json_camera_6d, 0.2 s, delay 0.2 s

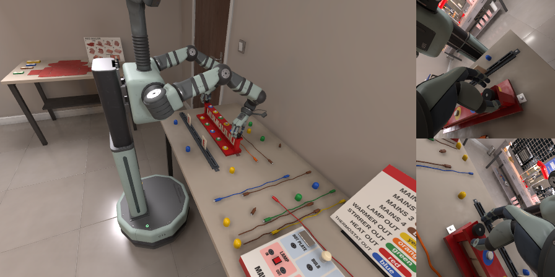R 164 -23 1032, -7 80 60, -74 36 -57, 43, tips 12 12 105, 20 67 106, 6 67 106, -8 34 55. L -15 -269 1348, -7 80 60, 75 -35 56, 42, tips 13 -12 104, 20 -67 105, 5 -66 105, -8 -34 55. Base. Camera 714, 7 -80 -60
{"right": {"position": [0.164, -0.023, 1.032], "rotation": [0.665, 0.482, -0.571, -0.744, 0.356, -0.566], "gripper": 0.043, "thumb": [0.012, 0.012, 0.105], "index": [0.020, 0.067, 0.106], "middle": [0.006, 0.067, 0.106], "ring": [-0.008, 0.034, 0.055]}, "left": {"position": [-0.015, -0.269, 1.348], "rotation": [-0.659, -0.490, 0.570, 0.748, -0.354, 0.561], "gripper": 0.042, "thumb": [0.013, -0.012, 0.104], "index": [0.020, -0.067, 0.105], "middle": [0.005, -0.066, 0.105], "ring": [-0.008, -0.034, 0.055]}, "base": [0.000, 0.000, 0.000]}

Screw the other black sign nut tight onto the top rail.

{"right": {"position": [0.166, -0.021, 1.031], "rotation": [0.658, 0.485, -0.576, -0.750, 0.353, -0.560], "gripper": 0.043, "thumb": [0.012, 0.012, 0.105], "index": [0.020, 0.067, 0.106], "middle": [0.006, 0.067, 0.106], "ring": [-0.008, 0.034, 0.055]}, "left": {"position": [-0.014, -0.268, 1.346], "rotation": [-0.654, -0.494, 0.573, 0.753, -0.351, 0.557], "gripper": 0.042, "thumb": [0.012, -0.012, 0.104], "index": [0.020, -0.067, 0.105], "middle": [0.005, -0.066, 0.105], "ring": [-0.008, -0.034, 0.055]}, "base": [0.000, 0.000, 0.000]}
